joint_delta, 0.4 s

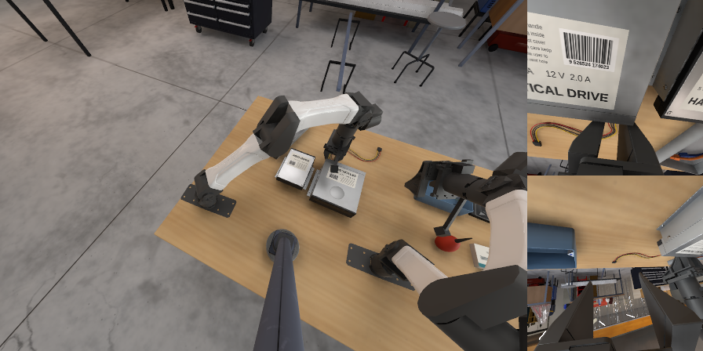R joints -25 -33 136 41 58 -37, 305 -337 122, 68 28 -68, -39 92 -1, 75. L joints 49 57 41 77 94 41, 362 -74 27, 11 -2 -99, 14 99 0, 20. Camera -99 24 628, 46 17 -87, 36 -93 0

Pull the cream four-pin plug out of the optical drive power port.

L496497506506507565490
